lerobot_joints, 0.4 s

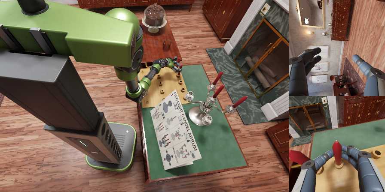R joints 22 5 84 -39 -29 154, 549 -561 890, 7 -86 -50, -100 -8 0, 12, tips 0 -14 145, 12 14 146, -12 17 147. L joints 14 -19 140 0 -81 0, 501 326 1083, 95 24 -18, -17 -4 -98, 80, tips 0 49 146, 12 -48 147, -12 -48 147. Torso joints 674. Base. Camera -347 -345 1817, 53 5 -85, 12 -99 2
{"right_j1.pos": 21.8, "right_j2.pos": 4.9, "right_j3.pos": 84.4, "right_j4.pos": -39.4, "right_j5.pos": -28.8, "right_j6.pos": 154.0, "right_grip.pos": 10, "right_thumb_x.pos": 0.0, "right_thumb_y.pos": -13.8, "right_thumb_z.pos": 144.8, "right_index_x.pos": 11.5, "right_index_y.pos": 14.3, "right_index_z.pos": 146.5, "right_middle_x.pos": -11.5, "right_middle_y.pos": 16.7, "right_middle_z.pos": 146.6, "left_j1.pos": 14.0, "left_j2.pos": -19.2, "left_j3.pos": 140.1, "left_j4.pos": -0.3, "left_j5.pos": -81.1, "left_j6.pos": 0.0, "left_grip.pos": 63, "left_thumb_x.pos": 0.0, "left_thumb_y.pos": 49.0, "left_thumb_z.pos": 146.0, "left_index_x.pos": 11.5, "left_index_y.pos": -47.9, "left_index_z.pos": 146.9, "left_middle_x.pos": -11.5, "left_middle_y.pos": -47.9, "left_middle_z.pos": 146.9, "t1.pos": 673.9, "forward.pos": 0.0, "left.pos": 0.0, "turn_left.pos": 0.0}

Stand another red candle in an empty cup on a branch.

{"right_j1.pos": 21.8, "right_j2.pos": 4.7, "right_j3.pos": 86.4, "right_j4.pos": -37.5, "right_j5.pos": -30.2, "right_j6.pos": 151.8, "right_grip.pos": 0, "right_thumb_x.pos": 0.0, "right_thumb_y.pos": 2.2, "right_thumb_z.pos": 137.8, "right_index_x.pos": 11.5, "right_index_y.pos": 0.9, "right_index_z.pos": 140.9, "right_middle_x.pos": -11.5, "right_middle_y.pos": 3.0, "right_middle_z.pos": 141.0, "left_j1.pos": 14.0, "left_j2.pos": -19.2, "left_j3.pos": 140.1, "left_j4.pos": -0.3, "left_j5.pos": -81.1, "left_j6.pos": 0.0, "left_grip.pos": 63, "left_thumb_x.pos": 0.0, "left_thumb_y.pos": 49.2, "left_thumb_z.pos": 146.0, "left_index_x.pos": 11.5, "left_index_y.pos": -47.9, "left_index_z.pos": 146.5, "left_middle_x.pos": -11.5, "left_middle_y.pos": -47.9, "left_middle_z.pos": 146.5, "t1.pos": 674.0, "forward.pos": -0.2, "left.pos": 0.0, "turn_left.pos": 0.0}
